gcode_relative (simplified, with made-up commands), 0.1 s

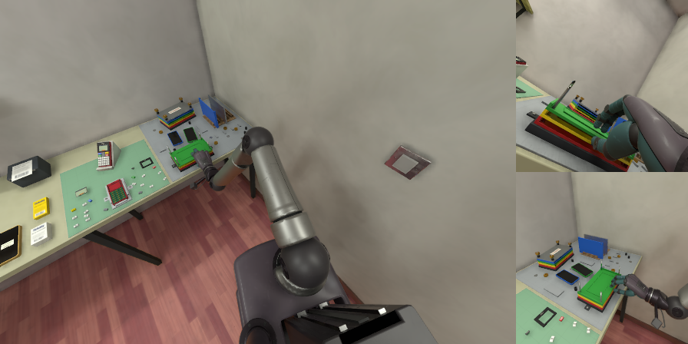R 711 276 906, 78 28 -56, 54 17 83, 12, tips 16 32 125, 24 59 125, 6 59 125, -10 42 58, -22 41 52. Base. Camera 15 133 1599, 58 -17 -80, -28 -96 0

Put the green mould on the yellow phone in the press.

G91 G1 X-6.0 Y-2.5 Z4.9 A-0.6 B2.0 C0.0 S17.0
M100 (thumb) -0.9 0.9 -0.9
M100 (middle) 0.0 -1.4 0.1
M100 (ring) 0.0 -0.3 1.9
